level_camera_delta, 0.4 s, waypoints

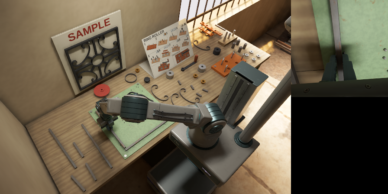R -210 1100 624, 0 100 0, 78 0 62, 12. Base. Camera 1134, 0 79 61, 100 0 0

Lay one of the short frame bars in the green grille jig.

R501507500500500500488 B500500500
